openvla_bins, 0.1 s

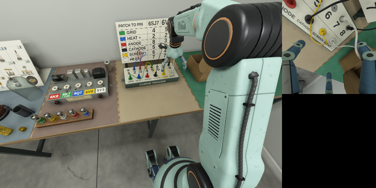R 208 -190 693, 18 47 86, 89 -46 6, 136, tips 0 -76 146, 66 38 146, -66 38 147. Base. Head -10 56. Camera 621, 0 -56 -83

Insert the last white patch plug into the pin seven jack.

128 127 127 128 128 128 245 128 128 128 128 128 128 128 128 128 128 128 128 128 128
